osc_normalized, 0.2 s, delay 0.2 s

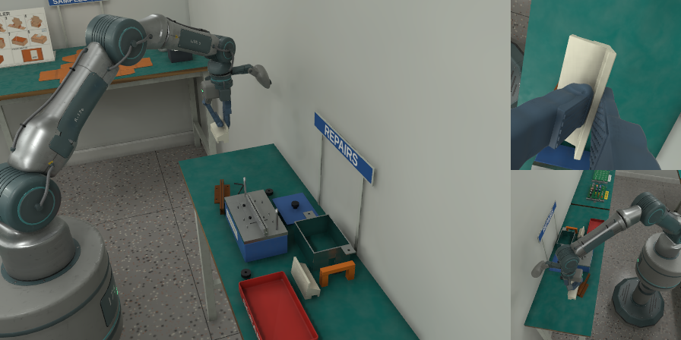R 495 502 200, 0 0 -100, 98 17 0, 5. Base. Camera 438 -901 898, 9 84 -53, 99 -13 -3

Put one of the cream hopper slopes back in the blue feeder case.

[0.096, -0.300, -0.001, -0.004, -0.004, 0.000, 0.99, 0.000, 0.000, 0.000]
